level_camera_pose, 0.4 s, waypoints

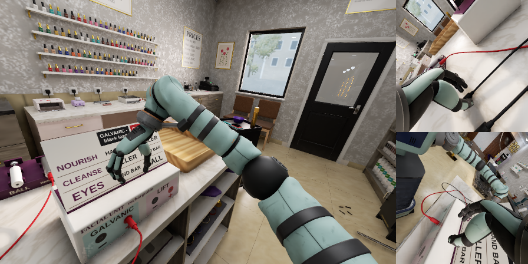R -129 235 295, 3 100 2, -75 4 -66, 43, tips 12 11 105, 21 67 105, 5 68 105. L -490 370 220, 0 100 0, -43 0 -90, 24, tips 13 -21 105, 20 -58 105, 6 -58 105. Base. Camera 1281, 4 36 93, 99 -10 0
R468559324503600502425504434043t500500500i500500500m500500500 L377593305500600500457500410024t500500500i500500500m500500500 B500500500

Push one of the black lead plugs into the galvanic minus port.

R468559324503600502425504434044m500499500 L377595305500600501457501410024m499500500
